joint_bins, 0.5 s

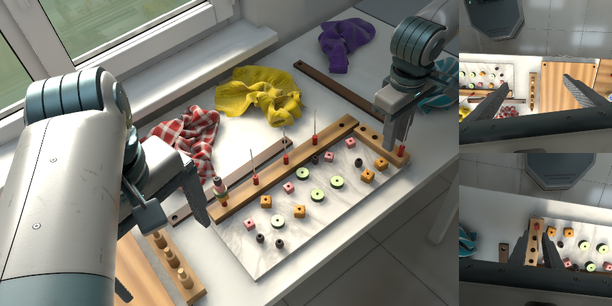R joints 102 46 -98 131 -83 85 -86, 454 -198 67, 0 0 -100, 18 98 0, 30. L joints -22 136 35 105 132 -83 35, 507 348 301, 0 0 -100, 0 100 0, 128. Torso joints 574. Camera 219 409 780, 54 -38 -76, -70 -69 -15

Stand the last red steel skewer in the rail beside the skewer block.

127 128 124 139 124 124 139 59 128 128 128 128 128 128 128 255 128
